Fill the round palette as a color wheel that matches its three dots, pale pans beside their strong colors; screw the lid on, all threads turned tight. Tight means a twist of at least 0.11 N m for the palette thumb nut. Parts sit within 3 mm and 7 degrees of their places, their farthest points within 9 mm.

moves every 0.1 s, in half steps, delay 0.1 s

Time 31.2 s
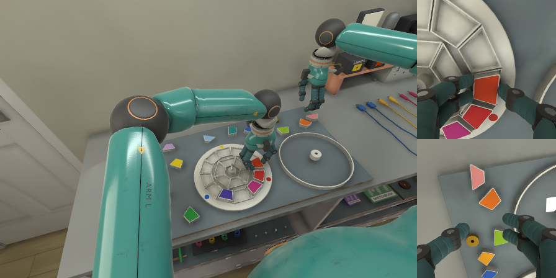C548 R578620394500600500514500401042t500469646i512528647m488528647e630568342 L527638344500600499597500526027t500522645i512477646m488477646e465556310

Lt500501500i500499500m500499500
Lt500502500i500498500m500498500
Li500498500m500498500
Lt500501500i500498500m500498500
Rt500503500i500498500m500498500 Lm500499500
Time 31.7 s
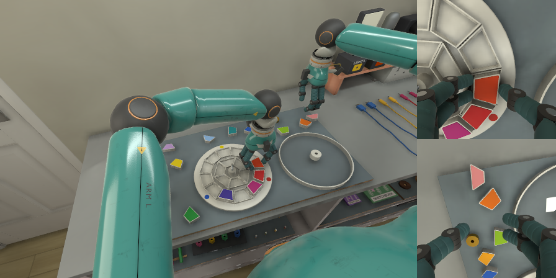C548 R578620394500600500514500401042t500469646i512528647m488528647e630568342 L527638344500600499597500525032t500524646i512476646m488475646e465556310

R502504501t500505499i500497499m500497499 L500494500
R509512504t500503500i500498500m500498500 L500486500
R527532510t500505499i500496499m500496499 L491466499502496501500t500502500m500501500
R546548518t500499500i500501500m500501500 L480448493502490501500t500505500i500497500m500497500
R557556524t500499500i500500501m500500501 L451436482500478500500t500505500
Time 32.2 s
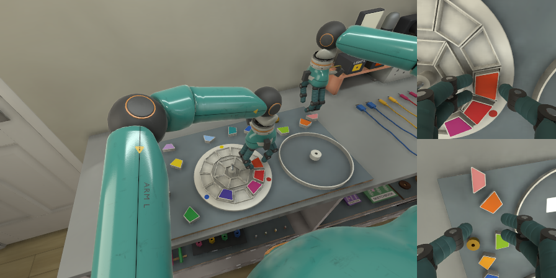C548 R583626396500600500514500401034t500475645i512525646m488525646e633569340 L525631344500600500596500529035t500526646i512474647m488474646e463552308

R557552524i500501501m500501501 L421434473500466500500i500497500
R542536518 L395448464500454500500e407448445
R523520509 L381466456500448500500t500501500e401458436
R509508504e502494497 L375484454498446499500e398472429
L375496454498446499500e403482425
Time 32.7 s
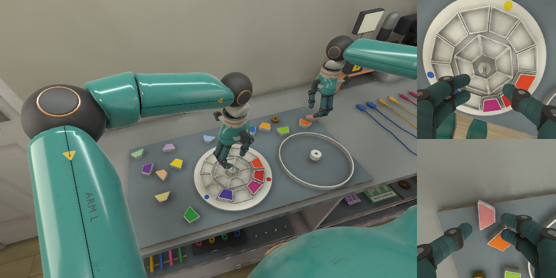C548 R592634400500600500514500401036t500473645i512526647m488526647e635571339 L498619334501600500576499565041t500530646i512471647m488472646e438540293

L375500454499444502500
L374500456499444502500
L376502457499446502500
L377502455499446502500e430506405
L375500454499444502500e440508402
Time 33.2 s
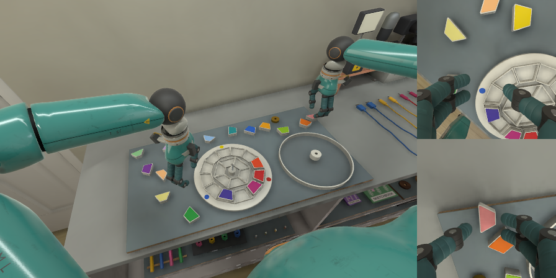C548 R592634400500600500514500401036t500473645i512526647m488526647e635571339 L467619324501600500539499592041t500530646i512471647m488472646e415540270

L375500454499444502500e445516401
L377500455499446502500e453522402
L380502458500448500500e463524407
L396500462500454500500
L418498470499464502500
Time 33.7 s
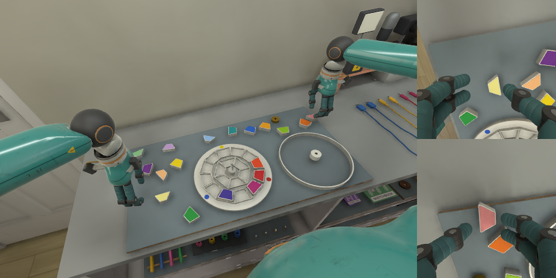C548 R592634400500600500514500401036t500473645i512526647m488526647e635571339 L434620313501600501489500599041t500530646i512471647m488472646e403546244

L448500483499478502500
L477500494499490502500
L494500498
hold
L502500501500500500500
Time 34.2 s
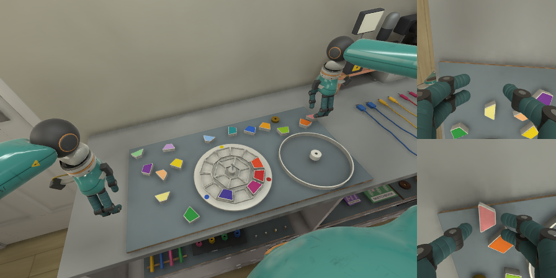C548 R592634400500600500514500401036t500473645i512526647m488526647e635571339 L425619310500600500475500597041t500530646i512471647m488472646e402548239

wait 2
L500500500
R501504498
R501510498500498497500
R501516498
R501524498
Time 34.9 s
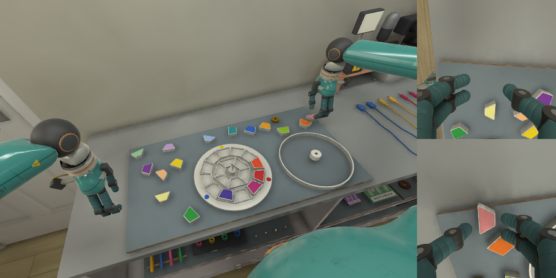C548 R593636400501600500515500401036t500473645i512526647m488526647e635571339 L425619310500600500475500597041t500530646i512471647m488472646e402548239

R501526498
R500522500
R498516499t500501500i500498499m500498499
R500510500t500504499i500496499m500496499
R500504500t500504500i500495500m500495500
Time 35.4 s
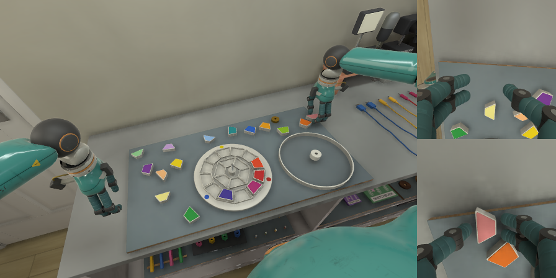C548 R593641400501600500515500401032t500475645i512524646m488524646e635573339 L425619310500600500475500597041t500530646i512471647m488472646e402548239

Rt500504500
Rt500503501i500496501m500496501
Rt500504501i500495500m500495500
Rt500504501i500495500m500495500
Rt500501500i500494500m500494500
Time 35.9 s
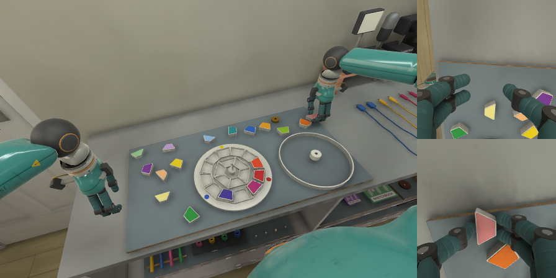C548 R593641399501600500515500401023t500479646i512519647m488519647e635573339 L425619310500600500475500597041t500530646i512471647m488472646e402548239

Rt500503499i500498499m500498499
Rt500507497i500496498m500496498
Rt500511496i500494497m500494497
hold
R500494500i500493498m500493498
R498482499
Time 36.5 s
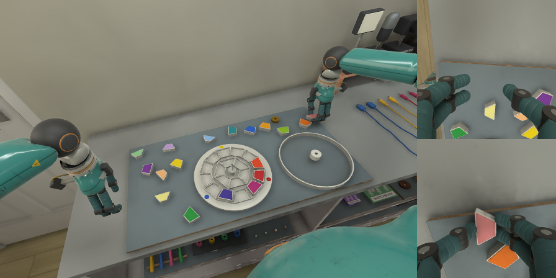C548 R593641399501600500515500401022t500480645i512518647m488518647e635573339 L425619310500600500475500597041t500530646i512471647m488472646e402548239

R489460492500508500500
R472436477500522500500
R448436455500540500500
R425458433498556499500
R409482422498568499500
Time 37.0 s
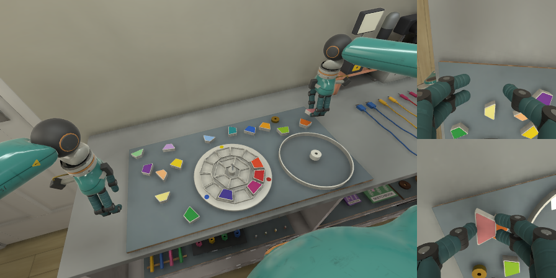C548 R582628391501600500488500401022t500480645i512518647m488518647e635569339 L425619309500600500475500597041t500530646i512471647m488472646e402548239

R399496417500576500500e476498517
R399500415500578500500e466498523
R397500413499578502500e458500527
R397500413499580502500
R399502415497580500500
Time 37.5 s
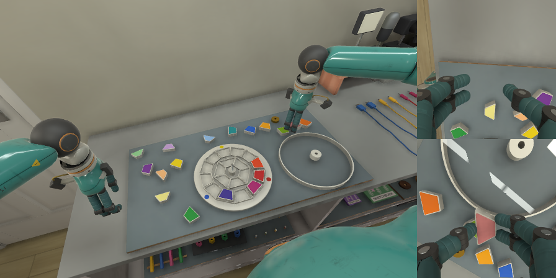C548 R554628368501600501426501432022t500480645i512518647m488518647e625569345 L425619310500600500475500597041t500530646i512471647m488472646e402548240

R399500415497578500500
R397500413499578502500e414500534
R399500415499578502500
R400500416499578502500
R413502425500570500500
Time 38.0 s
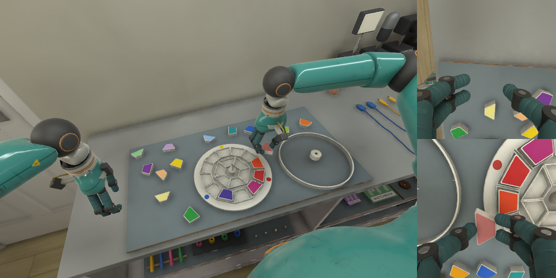C548 R527628346500600500400500497022t500480645i512518647m488518647e600570354 L425619310500600500475500597041t500530646i512471647m488472646e402548240

R432504441500554500500
R455506463499536502500
R477506484499518502500
R494504495499506502500
hold
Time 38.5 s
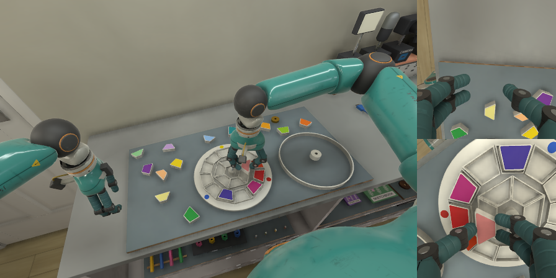C548 R516629337500600500403500526022t500480645i512518647m488518647e588571356 L425619310500600500475500597041t500530646i512471647m488472646e402548240

hold
hold
R499508502
R499516502502502501500
R500526500
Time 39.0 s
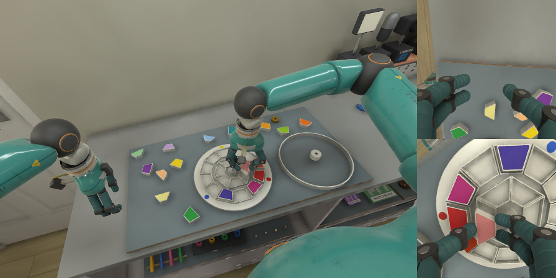C548 R516631337500600500403500526022t500480645i512518647m488518647e588572356 L425619310500600500475500597041t500530646i512471647m488472646e402548240

R500532500
R498532499
R498524499
R501516498
R503510500
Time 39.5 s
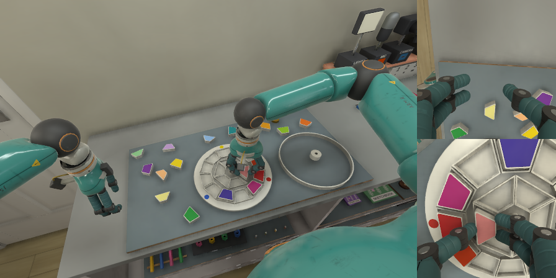C548 R516637337499600501404499527022t500480645i512518647m488518647e588576356 L425619310500600500475500597041t500530646i512471647m488472646e402548240

hold
hold
hold
Rt500504499i500496499m500496499
Rt500501500i500499500m500499500
Rt500498500i500502500m500502500
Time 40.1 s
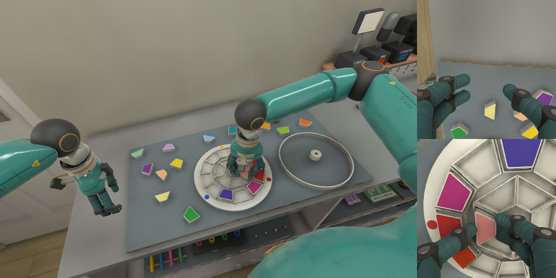C548 R516638337499600501404499526022t500479646i512519647m488519647e588576356 L425619310500600500475500597041t500530646i512471647m488472646e402548240

Rt500498500i500503500m500503500
Ri500502500m500502500
hold
R500496500i500502500
R500484500m500502500e500484500
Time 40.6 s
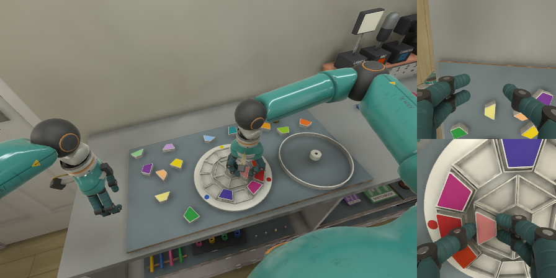C548 R516637337499600501404499526025t500478645i512521647m488520647e588576356 L425619310500600500475500597041t500530646i512471647m488472646e402548240

R499466502t500498500e498474499
R502448501t500499500i500501500e500470497
R510452510500494500500t500493500i500510500m500510500e512472497
R527476524500486500500i500509500m500509500
R552494545500474500500t500494500i500506500m500506500
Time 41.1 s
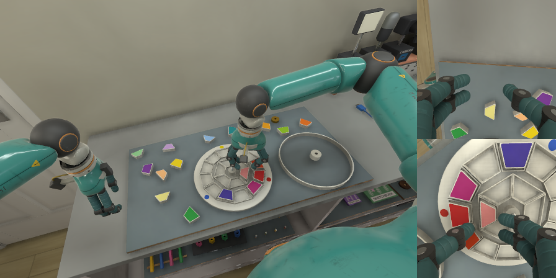C548 R518628339499600501402499522038t500473646i512527647m488527647e591570356 L425619309500600500475500597041t500530646i512471647m488472646e402548239

R578500566500460500500
R593502579500450500500
R598504586501446498500
R602510588501446498500e592496468
R602514588501446498500e583490466
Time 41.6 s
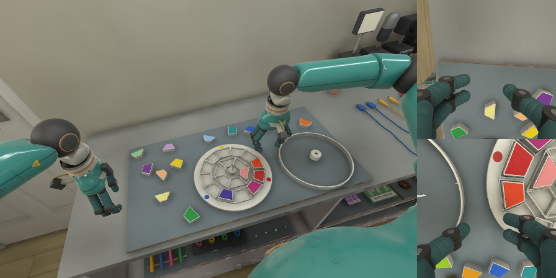C548 R543629360500600500402500479042t500470646i512529647m488529647e617570349 L425620310500600500475500597041t500530646i512471647m488472646e402548239

R602516588501444498500
R602518588501444498500
R600522587501444498500
R598520586501446498500
R588518576501452498500
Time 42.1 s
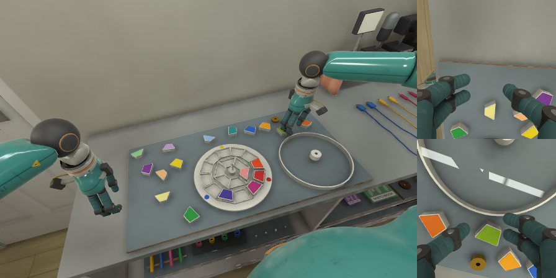C548 R571634383501600500425500434042t500470646i512529647m488529647e632570341 L425619310500600500475500597041t500530646i512471647m488472646e402548239

R572514561500460500500
R547508541500472500500
R522504521501486498500
R505502506
hold
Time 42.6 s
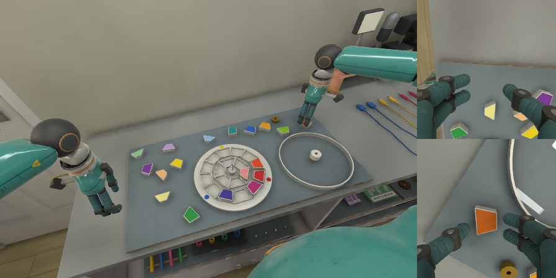C548 R582636392501600500440500420042t500470646i512529647m488529647e634572340 L425619310500600500475500597041t500530646i512471647m488472646e402548239

hold
R500508500
R500516500
R500522500e502502501
R500522500t500503500i500497500m500497500
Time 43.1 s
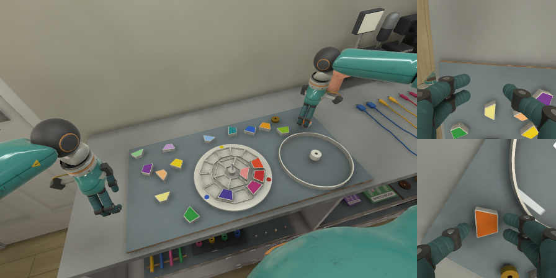C548 R582639392501600500440500420042t500470646i512529647m488529647e634572340 L425619310500600500475500597041t500530646i512471647m488472646e402548239

R500516500t500504499
R500512500t500503500i500497500m500497500
R500504500t500505500i500495500m500495500
Ri500495500m500495500
Rt500504500i500495500m500495500
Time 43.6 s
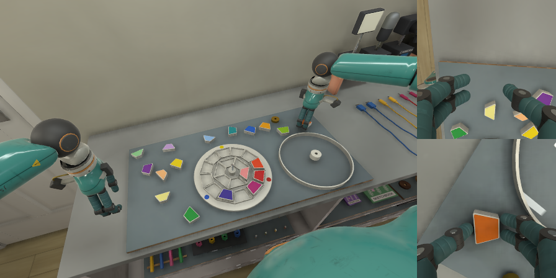C548 R582642392501600500440501420031t500476645i512524647m488524647e634573340 L425619310500600500475500597041t500530646i512471647m488472646e402548240

Rt500505500i500495500m500495500
Rt500502500i500499500m500499500
Rt500505499i500497499m500497499
Rt500508497i500494498m500495498
R498498499t500509497m500494498
R494488495t500510497i500492498m500492498
R482472487
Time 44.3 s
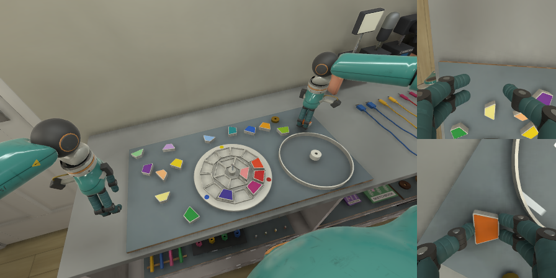C548 R581641392501600500440500420028t500477645i512522647m488522647e634573340 L425619310500600500475500597041t500530646i512471647m488472646e402548239

R455456470500502500500
R427450455502506501500
R401466439500508500500e465492524
R389486428500508500500e451498531
R385498424499508502500e437508536
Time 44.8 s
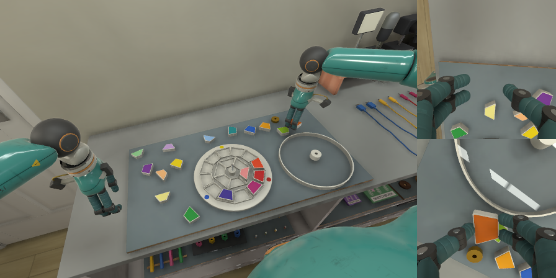C548 R561632379501600501436501423028t500477645i512522647m488522647e626570345 L425619310500600500475500597041t500530646i512471647m488472646e402548240

R385500424499508502500e426510538
R383500426499510502500e417508536
R387500428499510502500
R398504433499508502500
R415508444499506502500
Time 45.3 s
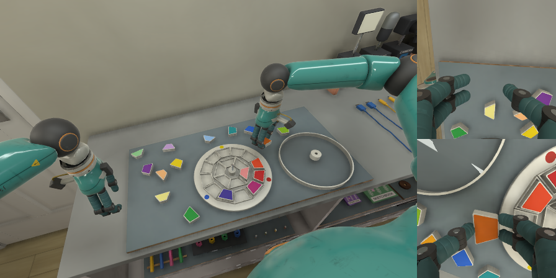C548 R530632360500600500430500428028t500477645i512522647m488522647e604573354 L425619310500600500475500597041t500530646i512471647m488472646e402548240

R444506462500504500500
R471506482
R490504493
hold
R500500500499500502500
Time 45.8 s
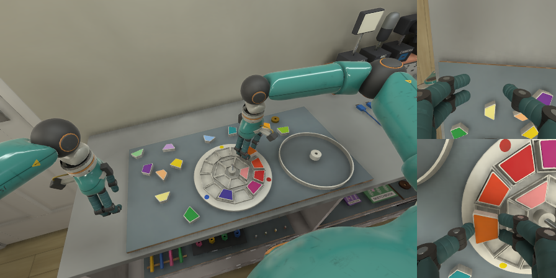C548 R522633354500600501429501430028t500477645i512522647m488522647e596575356 L425619310500600500475500597041t500530646i512471647m488472646e402548240

hold
R500502500
R500508500
R498516499500502500500
R498520499
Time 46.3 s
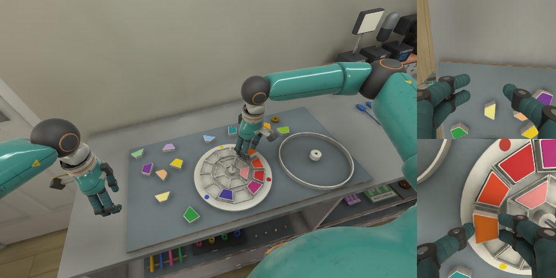C548 R522635354500600500429500430028t500477645i512522647m488522647e596576356 L425619310500600500475500597041t500530646i512471647m488472646e402548239

R500520500
R500514500
R500510500
hold
hold
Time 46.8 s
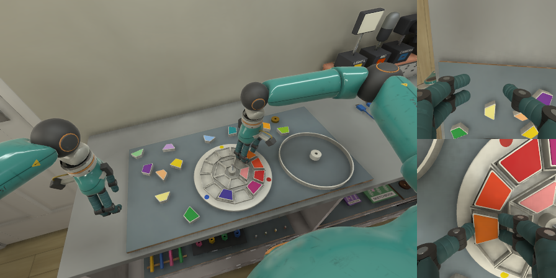C548 R522638354500600500428500430028t500477645i512522647m488522647e596578356 L425619310500600500475500597041t500530646i512471647m488472646e402548239

hold
Rt500505499i500496499m500496499
Rt500499500i500499500m500499500
Rt500499500i500502500m500502500
Rt500498500i500503500m500503500
Rt500498500i500503500m500503500
hold
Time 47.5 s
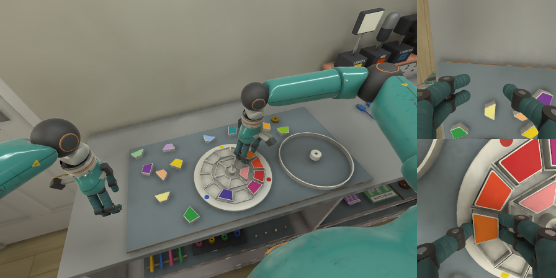C548 R522638354500600500428500430033t500475646i512524647m488524647e596578356 L425619310500600500475500597041t500530646i512471647m488472646e402548239

hold
hold
R500494500
R500484500
R503476502500502500500
R510474507500504500500
